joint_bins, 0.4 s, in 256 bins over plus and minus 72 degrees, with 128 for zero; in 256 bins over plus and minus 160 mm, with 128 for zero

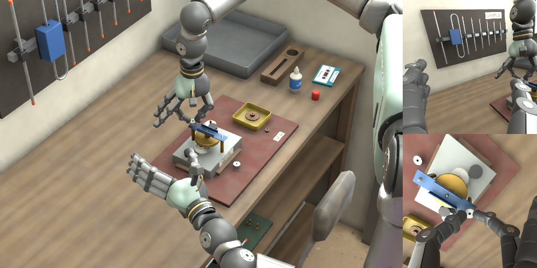R joints 105 34 -114 93 -74 11 131, 568 -209 121, 1 0 -100, 96 30 1, 8, tips 0 -14 144, 23 96 135, 0 12 145, -23 93 137. L joints 0 9 5 114 -49 0 101, 576 72 224, 66 -74 14, -70 -67 -24, 126, tips 0 76 145, 23 -74 147, 0 -74 147, -23 -74 147. Torso joints 679. Base. Camera 278 1133 1249, 15 -74 -65, -98 -18 -1

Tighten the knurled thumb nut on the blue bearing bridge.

128 129 130 128 126 128 184 13 128 125 129 128 128 128 128 133 129 128 127 128 128 128 128 128 128 128 128 255 128 128 128 128 128 128 128 128 128 128 128 128 128 128 128 128
